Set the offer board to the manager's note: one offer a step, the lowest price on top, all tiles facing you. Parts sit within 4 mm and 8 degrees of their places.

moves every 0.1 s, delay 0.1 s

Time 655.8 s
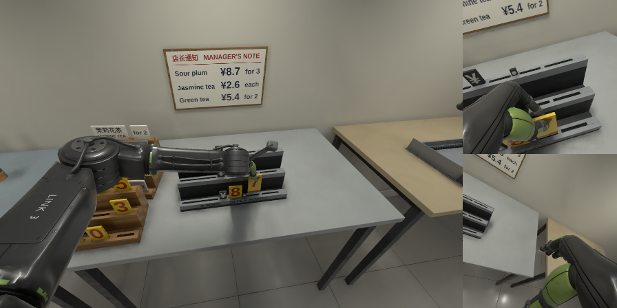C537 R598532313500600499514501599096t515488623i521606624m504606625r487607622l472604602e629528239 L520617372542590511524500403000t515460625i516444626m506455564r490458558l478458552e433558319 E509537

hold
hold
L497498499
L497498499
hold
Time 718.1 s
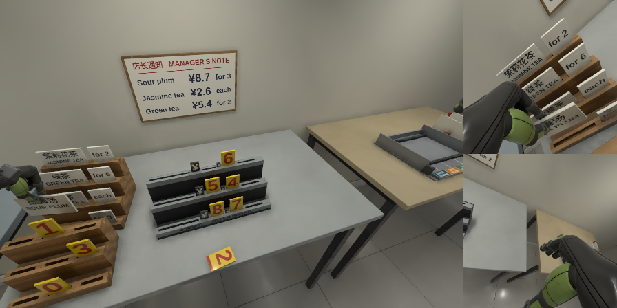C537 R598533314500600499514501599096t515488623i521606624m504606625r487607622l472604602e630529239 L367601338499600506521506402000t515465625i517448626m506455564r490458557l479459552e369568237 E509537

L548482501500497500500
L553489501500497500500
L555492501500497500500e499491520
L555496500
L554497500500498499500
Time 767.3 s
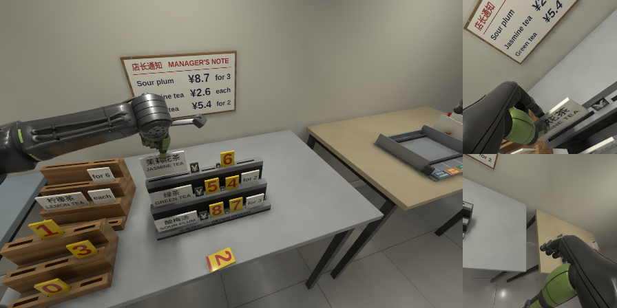C537 R598534314500600499514501599096t515488623i521606624m504606625r487607622l472604602e629529239 L447588364483599501532507406000t515463624i516446626m507455565r490458558l478459552e396546301 E509537

hold
hold
L501504499
L502508499501500500500e502500502
L502510499
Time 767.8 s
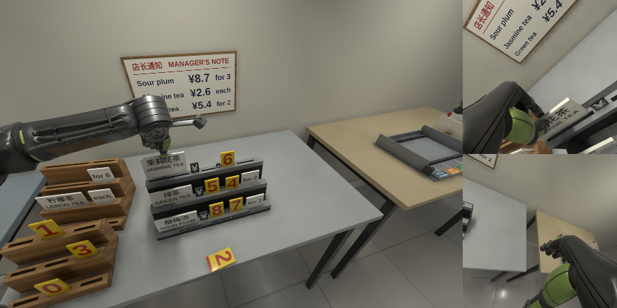C537 R598534314500600499514501599096t515488623i521606624m504606625r487607622l472604602e629529239 L448591365483599501532507406000t515463624i516446626m507455565r490458558l478459552e396547301 E509537

L500509499
L499511498
L499510499
L499509499
L499508499
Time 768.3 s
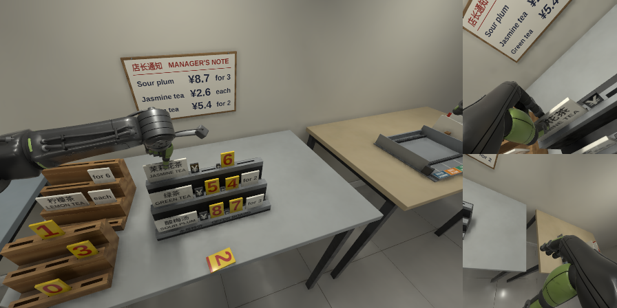C537 R598534314500600499514501599096t515488623i521606624m504606625r487607622l472604602e629530238 L448597365483599502532507406000t515463624i516446626m507455565r490458558l478459552e396549302 E509537

hold
L500500499
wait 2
L500500498t502494499i501507498
Lt500498500i500502500
Lt500501500i500499500
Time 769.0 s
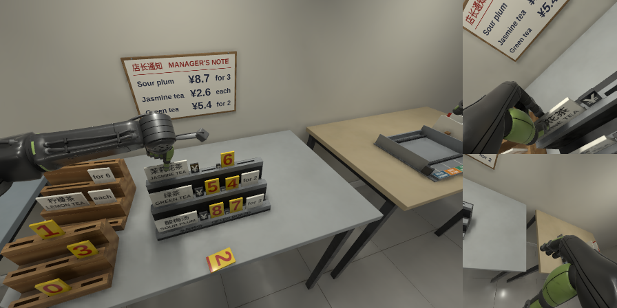C537 R598534314500600499514501599096t515488623i521606624m504606625r487607622l472604602e629530239 L448598364483599502532507406000t515463624i516446626m507455565r490458558l478459552e396550302 E509537

L499499499t500503499i500497499
L499497499t500505499i499495499
L499493499t500513500i498481499m500501504r500500502l500501503
L499485499t500510500i499487499m500501505
L498478498t500505501i500494500m500499504r500501506
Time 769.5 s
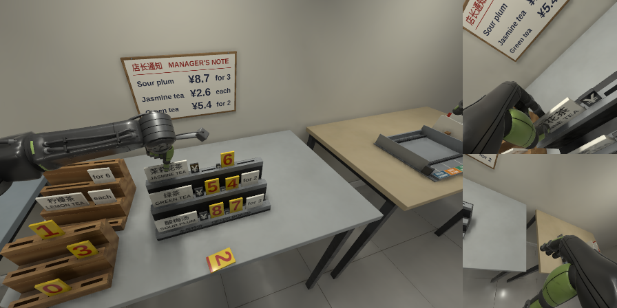C537 R598534314500600499514501599096t515488623i521606624m504606625r487607622l472604602e629530238 L448596364483599502532507406013t515472624i515434626m507456567r490458559l478460554e396549301 E509537

L492476498m499499503l500500502
L482478497501500499500t500499500r500501505
L468484496501502496500m500500502r500500502l500500502
L456491495501504493500m500500502r500500501e466502464
L450500494502504492500r500500501l501500502
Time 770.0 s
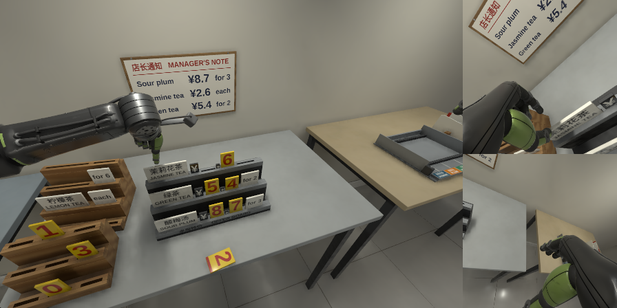C537 R598534314500600499514501599096t515488623i521606624m504606625r487607622l472604602e629530238 L438586363487599503531507405016t515474624i515432626m506455572r490459565l478460557e386547291 E509537

L449507492502505492500
L451512492502505492500m500501501
L453514492502505492500l500501501
L453516492501505492500m500501501
L453516491501505491500m500500501
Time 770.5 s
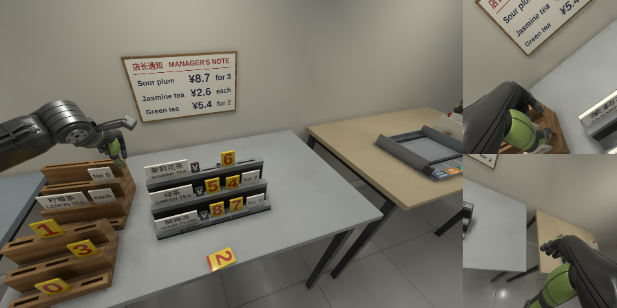C537 R598533314500600499514501599096t515488623i521606624m504606625r487607622l472604602e630529239 L413591360502600507523506403015t515474624i515432626m506456573r490460566l479461559e372553267 E509537

L455514490501504492500
L459512489501503494500
L469510491
L479507494
L491504497500500500500
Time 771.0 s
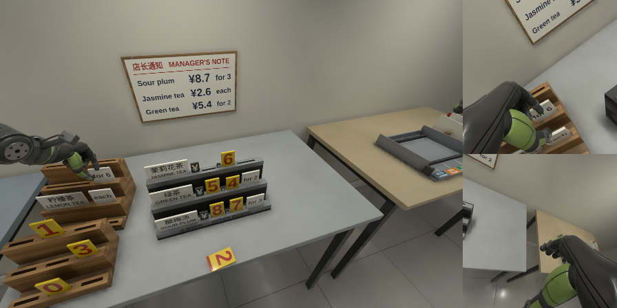C537 R598533314500600499514501599096t515488623i521606624m504606625r487607622l472604602e630529239 L393598356513599508518506402015t515474624i515432626m506456574r490460566l478461559e369556254 E509537

hold
hold
L500498499
hold
L500499499t500497500i499504500
